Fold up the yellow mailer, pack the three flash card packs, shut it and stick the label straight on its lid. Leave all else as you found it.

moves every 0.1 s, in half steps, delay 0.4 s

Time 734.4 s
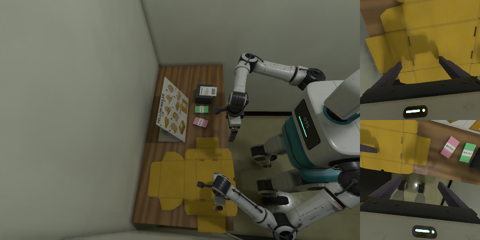C560 R541724361500600500502500600128e565674429 L519761283500600500502500600128e578722247

hold
R500494500 L500494500
R500482500e500482500 L500482500e500482500
R500466500e500466500 L500466500e500464500
R500454500e500456500 L500454500e500456500
R500450500e501454498 L500450500e497456501
R500454500e501456498 L499454502e497458501
R500460500e500460500 L500460500e500460500
R500462500e500460500 L500460500e500460500
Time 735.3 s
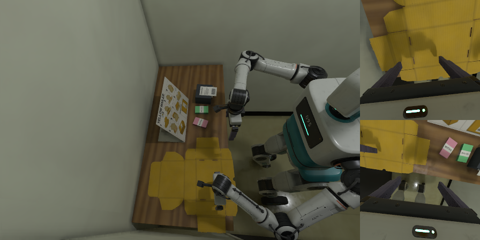C560 R541716361500600500502500600128e565667429 L519754283500600500501500600128e578716247

R500466500e500464500 L500466500e502464501
R500480500e499474502 L500482500e504472500
hold
R500502500
hold
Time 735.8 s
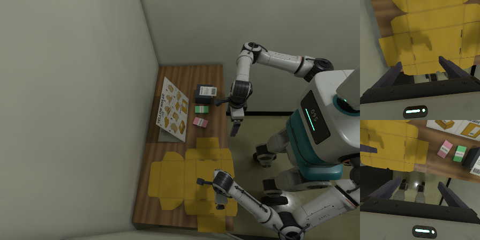C560 R541704361500600500501500600128e565656429 L519742283500600500501500600128e578705248

hold
hold
L495498502502500501500
L476494512505500507500
L443488526510502515500e487506529
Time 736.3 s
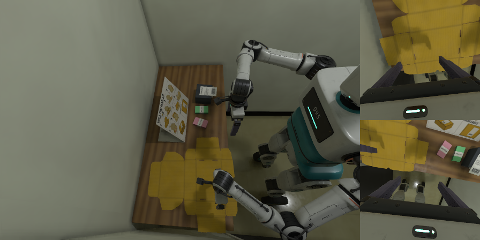C560 R541704361500600500502500600128e565655429 L519742283500600500501500600128e578703248

L409482540516504522500e479508552
L387478551519506528500e474506566
L375478556519508533500e475504577
L378486560519508533500e476504587
L390498562514510530500e482500590
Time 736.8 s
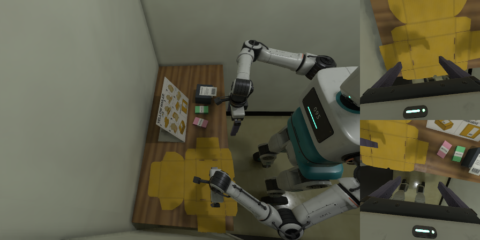C560 R541704361500600500502500600128e565655429 L507739289490599508503492600128e575704254

L411514566508514527500e487498588
L432524568504514522500e493498582
L455528564500514516500e498498572
L473526556499512511500e500496555
L487518538498508508500e502500535
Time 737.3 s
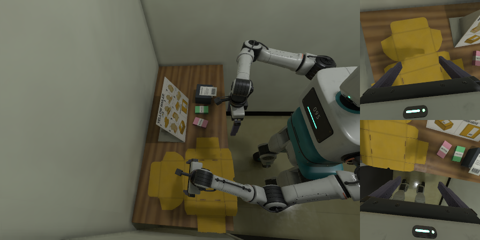C560 R541704361500600500502500600128e565655429 L477738305467591525517480596128e569702277

L495508518500504504500e502502517
hold
hold
hold
B497500507
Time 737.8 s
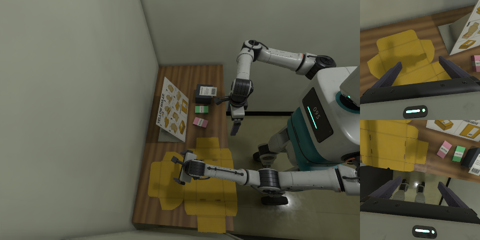C560 R541704361500600500502500600128e565655429 L470743318462588529528481594128e568701290

B492500523
L502500496 B486500540
R502498497 B483499550
L502500497 B483499548
R500500500 B487499537
L499500502 B494500518
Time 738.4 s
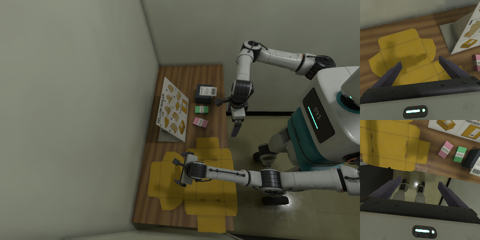C560 R542705356500600500497500600128e563655424 L474743310461588527524481595128e575701284

L498500503
R498502503 L496502505
hold
hold
hold
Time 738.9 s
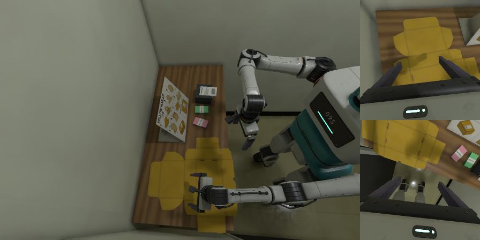C560 R548704342500600500484500599128e560655414 L486743287457588522511481598128e588702277

hold
hold
E494501
E473504
E444508
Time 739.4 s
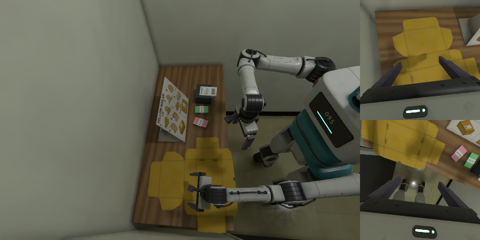C560 R548704342500600500484500599128e560655414 L485743288458588522511481598128e587701277

E421512
E418512
E437509
hold
hold
hold
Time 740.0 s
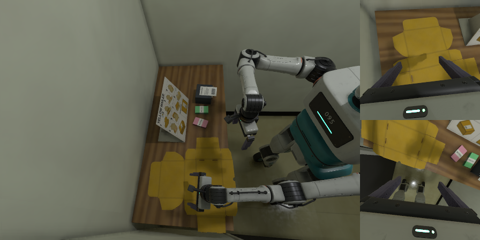C560 R548704342500600500484500599128e560655414 L486743288458588522511481598128e587701277

hold
hold
hold
R494504500500500502460 L500506500500500500460
R465528509500504506460e503490511 L500536500500500500460
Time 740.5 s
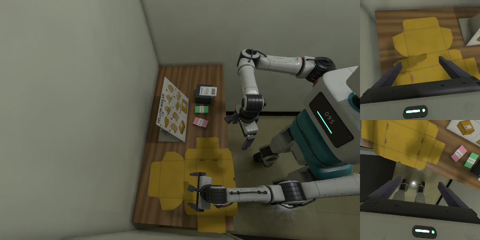C560 R548704342500600500484500599128e560655414 L486743288458588522511481598128e587701277

R433554518503506513460e504498517 L500564498500500500460
R418562522504508517460e501516513 L499550498
R418564522502508517460e501524513
R418564522501508519460 L500500500500500500460
R417564524503506519460 L502498500498500500460
R418562522503506519460e498538501 L500498500500500500460
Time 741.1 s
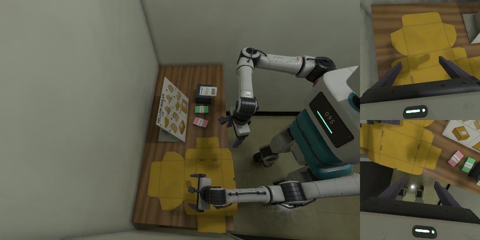C560 R533716346490600502489497599088e560656416 L485753287457588522511481598096e588703277

R418564522501508519460 L500500500500500500460
R418564522501508519500 L500500500500500500472
R418564520503508519500
R418562520503508519500
R418562522501506519500
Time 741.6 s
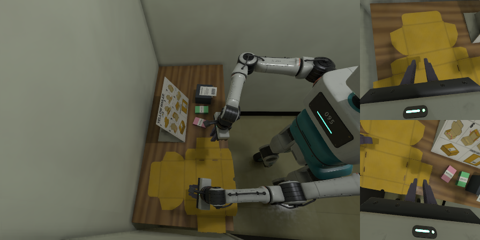C560 R513732352476597505496494600000e560665417 L485753287458588522511481598007e588704277

R418562522501506519500
R425558520502508517500
R454536511501504513500
hold
hold
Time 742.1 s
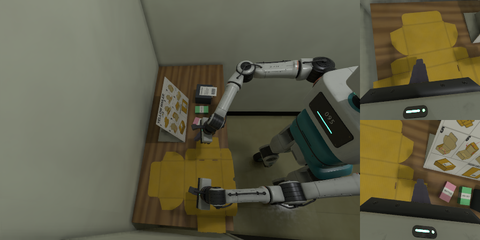C560 R491749358461592510505491599000e560673411 L486753287458588522511481598000e588704277

L500500500
L502504500498500500500
L517522504491496494500
R500500500 L534540513485494488500
L537544516483494487500
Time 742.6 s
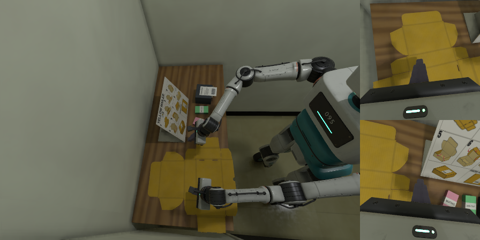C560 R485754360457589511507491599000e560676409 L486753287458588522511481598000e588704277

L532542510485494488500
L519532505
L508524502499498498500
L502520500
L500518502
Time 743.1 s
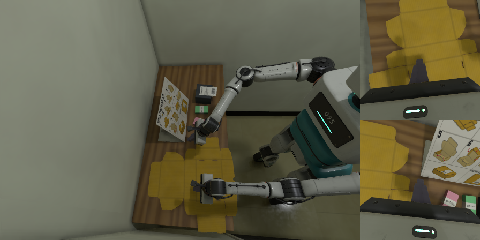C560 R485754360457589511507491599000e560676409 L493763290466594508505493600000e591708281

L499512510
L501512519
L502514525
L502510523
L504494517
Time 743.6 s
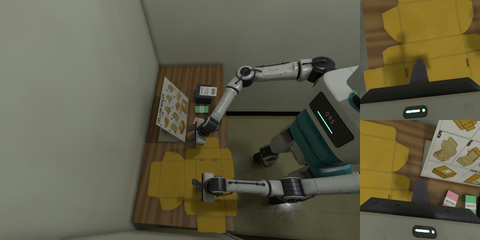C560 R485753360456589511507491599000e560676409 L494765290465593507504494600000e592708282

L503478511
L500476502
hold
hold
hold
